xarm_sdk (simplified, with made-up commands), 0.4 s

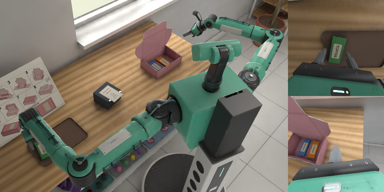R 689 -292 158, 54 43 -72, 62 -79 0, 0. L 300 761 52, 0 0 -100, 16 -99 0, 64. Base. Camera -606 701 1293, 59 -33 -74, -43 -90 5
right.set_servo_cartesian([688.9, -292.0, 157.5, 179.9, -43.7, 38.3])
right.set_gripper_position(0)
left.set_servo_cartesian([300.3, 761.1, 52.0, 179.9, -0.2, 9.0])
left.set_gripper_position(497)
base.move(0.0, 0.0, 0.0)

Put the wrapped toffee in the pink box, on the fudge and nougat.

right.set_servo_cartesian([688.8, -291.9, 157.6, 180.0, -43.7, 38.2])
right.set_gripper_position(3)
left.set_servo_cartesian([297.5, 758.0, 22.0, 179.8, -0.1, 8.5])
left.set_gripper_position(474)
